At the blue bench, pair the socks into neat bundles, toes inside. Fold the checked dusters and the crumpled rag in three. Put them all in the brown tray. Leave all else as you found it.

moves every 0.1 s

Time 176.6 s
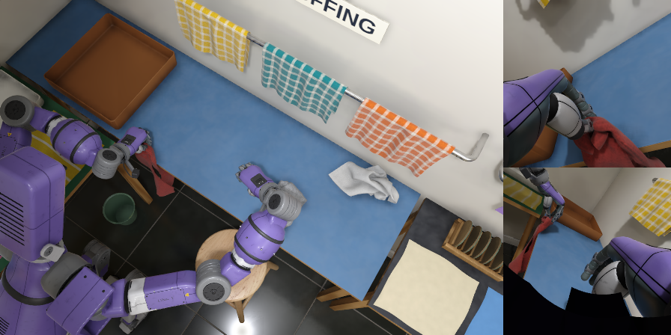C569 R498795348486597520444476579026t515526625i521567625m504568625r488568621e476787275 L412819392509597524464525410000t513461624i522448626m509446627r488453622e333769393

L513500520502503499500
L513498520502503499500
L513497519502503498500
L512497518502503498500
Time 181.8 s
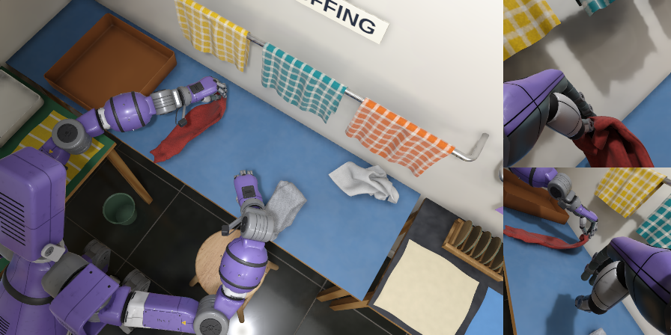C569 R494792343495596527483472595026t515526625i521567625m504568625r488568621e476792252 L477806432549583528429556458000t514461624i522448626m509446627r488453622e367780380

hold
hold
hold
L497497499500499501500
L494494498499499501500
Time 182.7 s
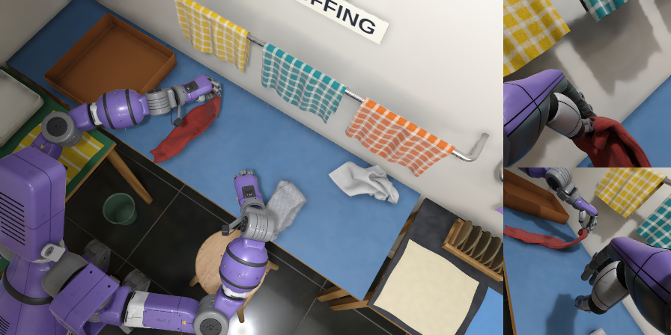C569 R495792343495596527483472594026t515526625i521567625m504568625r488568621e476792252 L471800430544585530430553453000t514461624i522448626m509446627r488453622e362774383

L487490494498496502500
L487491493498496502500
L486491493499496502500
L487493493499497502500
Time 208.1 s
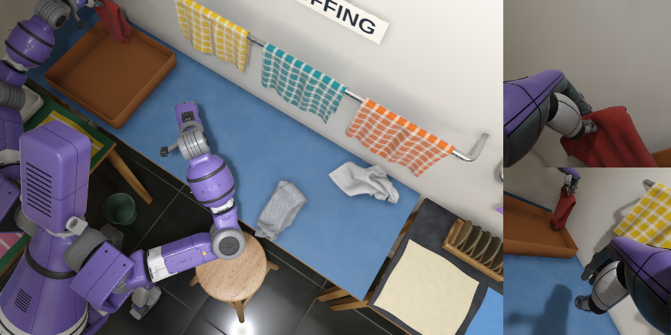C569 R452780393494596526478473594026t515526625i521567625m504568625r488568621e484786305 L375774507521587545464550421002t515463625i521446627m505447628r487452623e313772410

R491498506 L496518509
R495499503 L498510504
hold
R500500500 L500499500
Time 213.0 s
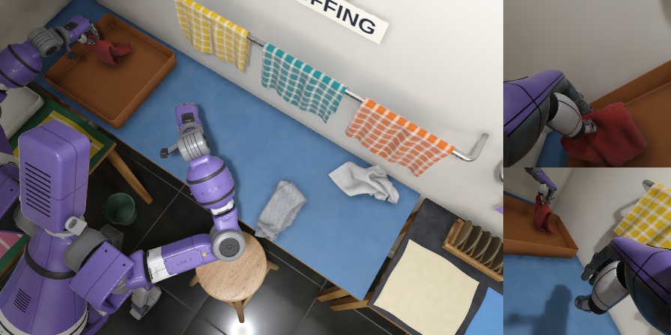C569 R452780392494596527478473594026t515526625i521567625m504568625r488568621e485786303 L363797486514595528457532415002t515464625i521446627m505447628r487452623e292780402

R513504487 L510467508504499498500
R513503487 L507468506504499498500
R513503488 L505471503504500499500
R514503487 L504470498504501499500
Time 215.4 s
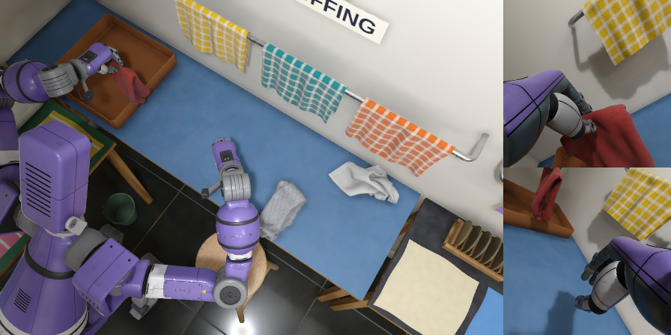C569 R479787366493596527477472593026t515526625i521567625m504568625r488568621e488791272 L400764432521591536453541422002t515464625i521446627m505447628r487452623e310765407

R506503495 L519500469500502500500
R506503495 L519499469
R505503495 L518500469
R505502495 L517501471499501500500
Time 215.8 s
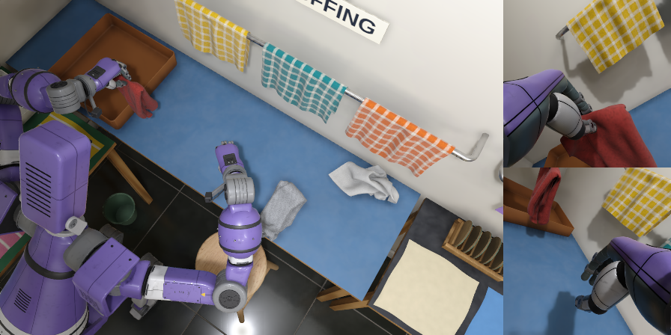C569 R481788364493596527477473593026t515526625i521567625m504568625r488568621e487791270 L407764419522591535452541423002t515463625i521446627m505447628r487452623e318761408

R505502496 L517502471499502501500e520487498
R506502496 L516506471499502501500
R506503496 L516510471
R506503496 L515515472498501501500
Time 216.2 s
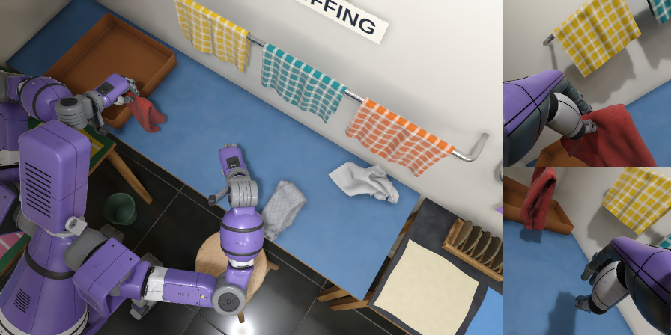C569 R483789362493596527477472593026t515526625i521567625m504568625r488568621e487792268 L413767409522591534450540423002t515464625i521446627m505447628r487452623e327757408

R505504497 L515518472
R505503497 L513518474499501501500
R504503497 L512517477499502500500e516495497
R503502498 L510514482e512493496
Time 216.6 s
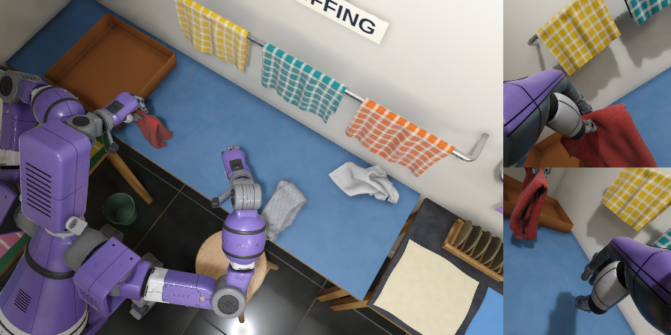C569 R485790361493596527477472593026t515526625i521567625m504568625r488568621e487792266 L419775397522592532448538424002t515464625i521446627m505447628r487452623e336756407

R502502499 L507510487
L503506493
hold
hold
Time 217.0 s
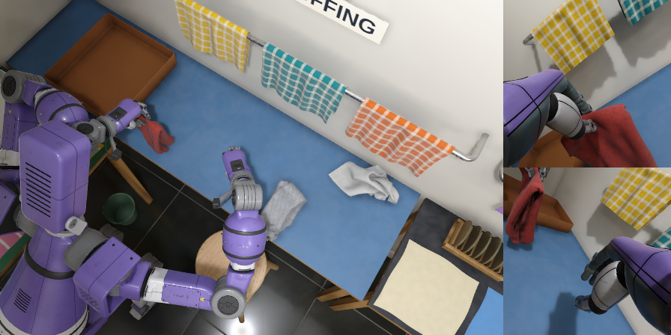C569 R486791361493596527477473593026t515526625i521567625m504568625r488568621e487792266 L420777394522592532448538424002t515464625i521446627m505447628r487452623e338755406

hold
L502503502499500501500
L505507504
L507512507498500502500
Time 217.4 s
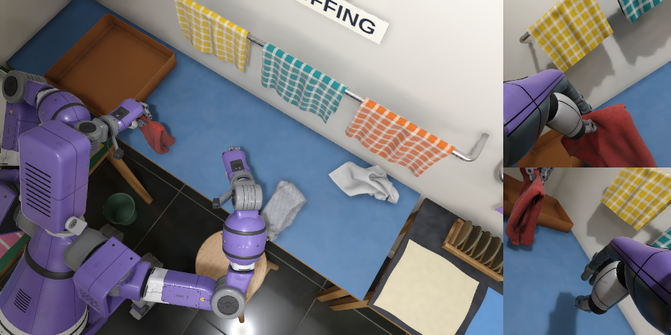C569 R486791361493596527477473593026t515526625i521567625m504568625r488568621e487792266 L422779395521593530447537423002t515464625i521446627m505447628r487452623e339756407

L508514509498500502500
L509515510498500501500
L509515510498500501500
L509514511497500501500
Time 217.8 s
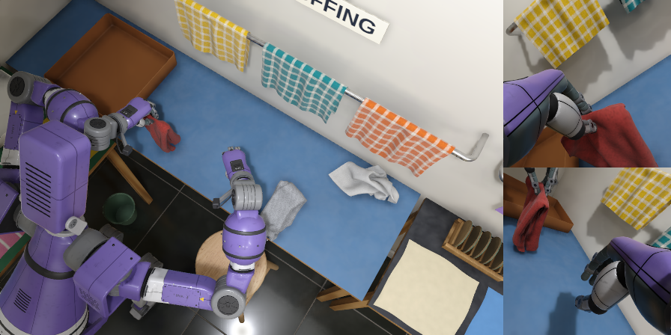C569 R486791361493596527477473593026t515526625i521567625m504568625r488568621e487792266 L425784399519594528447534422002t515464625i521446627m505447628r487452623e340760408

L509515511497501502500
L509514511498501502500
L509514511498501502500
L510513512497501502500
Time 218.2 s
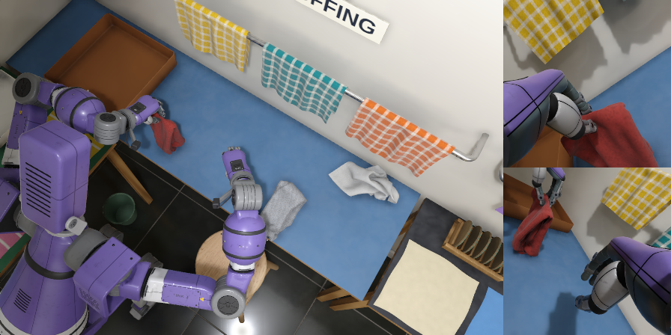C569 R486791361493596527477473593026t515526625i521567625m504568625r488568621e487792266 L429791404516596524445528422002t515464625i521446627m505447628r487452623e342764409

L510514512497501502500e501506502
L509514513497501501500
L509513512498501501500
L509514513497501502500
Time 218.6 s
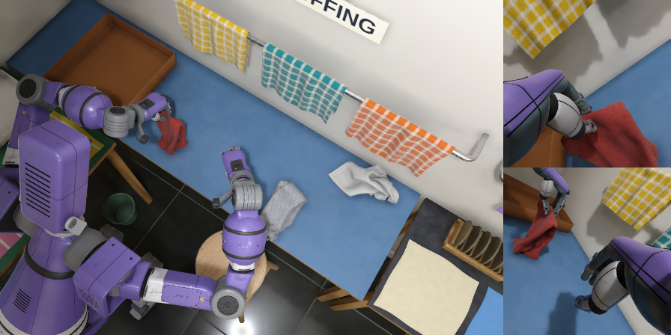C569 R486791361493596527477473593026t515526625i521567625m504568625r488568621e487792266 L432796408514597520443524421002t515464625i521446627m505447628r487452623e343767410

L509512513497501502500
L509512513
L509513513498501501500
L510513512497501502500
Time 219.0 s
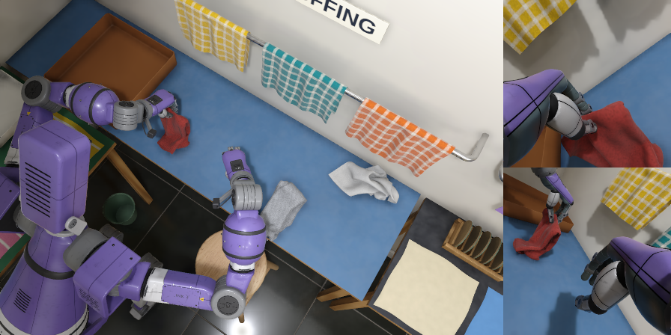C569 R486791361493596527477473593026t515526625i521567625m504568625r488568621e487792266 L436802414511598515441519421002t515464625i521446626m505447627r487452623e345770410

L510513513497501502500
L510513512498501502500
L509513512497501502500
L509514512497501502500e508503499
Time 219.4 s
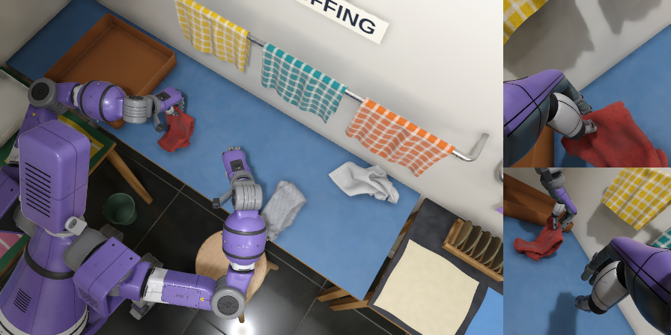C569 R486791361493596527477473593026t515526625i521567625m504568625r488568621e487792266 L440807419508599511440513421002t515464625i521446626m505447627r487452623e348773410

L510513513496501503500
L509513512496501503500
L509514512495501503500
L510516512495501504500
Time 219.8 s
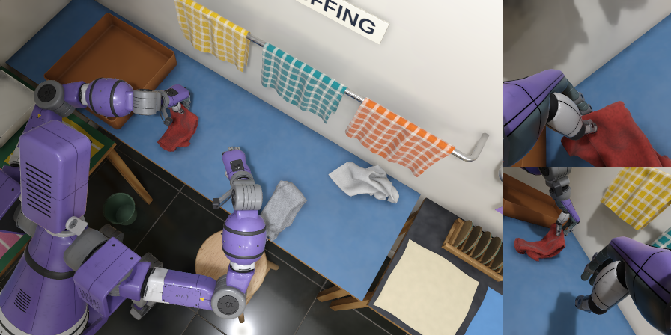C569 R486790361493596527477473593026t515526625i521567625m504568625r488568621e487792266 L444813423503600504438505422002t515464625i521446626m505447627r487452623e351775410

L510515512495501504500
L510514511496501503500
L509514512495501503500
L509514511495501504500
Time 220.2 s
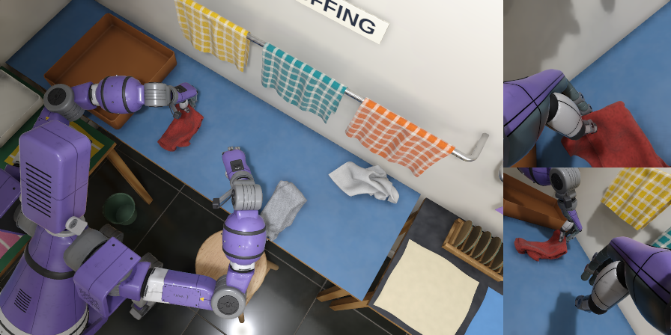C569 R486791361493596527477473593026t515526625i521567625m504568625r488568621e487792266 L448819428497600497437496423002t515464625i521447626m505447627r487452623e357778408

L509512511495501504500
L510512511494501505500
L510511511493501506500
L509510510494501506500
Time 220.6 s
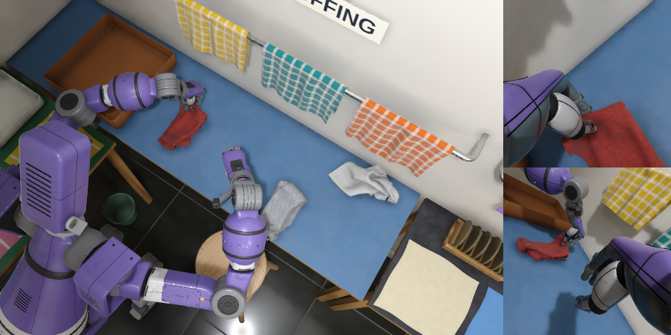C569 R486791361493596527477473593026t515526625i521567625m504568625r488568621e487792266 L452824432489599488436484425002t515464625i521447626m505447627r487452623e366780405

L508509509494501505500
L506508507495500504500
L504506505497500503500
hold
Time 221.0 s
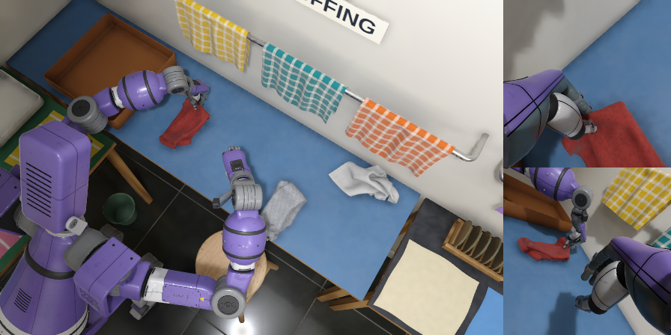C569 R486791361493596527477473593026t515526625i521567625m504568625r488568621e487792266 L454827434484597482437476426002t515464625i521447626m505447627r487452623e375781399

L501501501
L500500501500500500500
hold
hold
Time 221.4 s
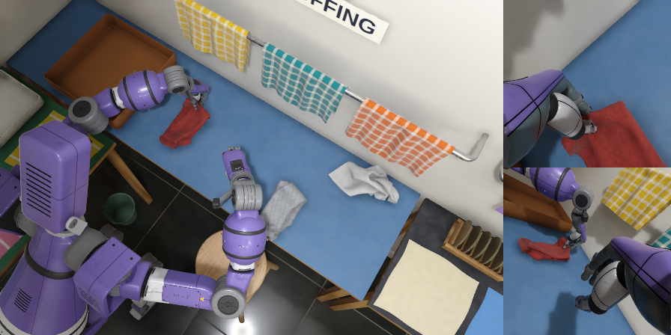C569 R486791361493596527477473593026t515526625i521567625m504568625r488568621e487792266 L454827435484597482437476426002t515464625i521447626m505447627r487452623e376781399

L501500501
L502500502t503471487i499516493m499508494r500495500
L502500502t501493496i500497499m499493498r500490500
L502500502t500509500i500486500m499488500r499482500
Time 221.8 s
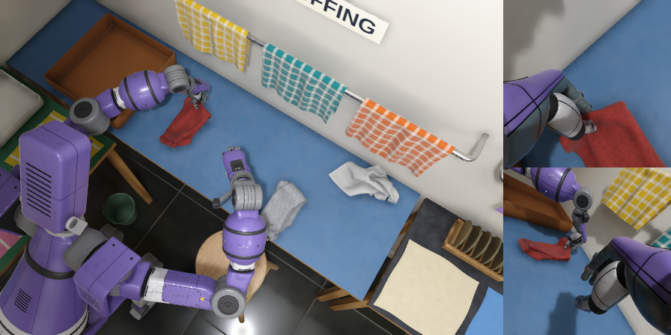C569 R486791361493596527477473593026t515526625i521567625m504568625r488568621e487792266 L454827435484597482437476426006t515463624i522443626m504443626r487446622e377781398

L502499502t500512500i499484500m501487499r501486499
L502499502t500514500i499487498m501488498r501492499
L502500502t500507500i500495499m500494499r501494499
L502501502t500501500i500500499m500499500r500496500
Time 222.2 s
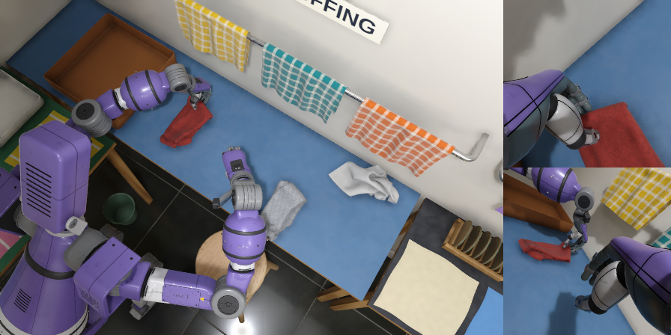C569 R486791361493596527477473593026t515526625i521567625m504568625r488568621e487792266 L455827436484597482437476426032t515476624i521430625m504430625r488433621e379781397

L502500502i500502500
L502500502i500502500
hold
hold
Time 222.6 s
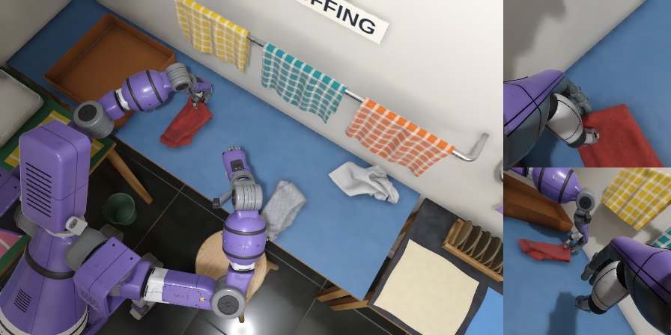C569 R486791361493596527477473593026t515526625i521567625m504568625r488568621e487792266 L456827437484597482437476426028t515475624i521432625m504432625r488431622e381781395

hold
R494502506500502500500t500499500i500501500m500501500r500501500 L499493500501500499500
R488505512499505499500 L499486500503500497500
R482508519498507499500 L497479500505500495500
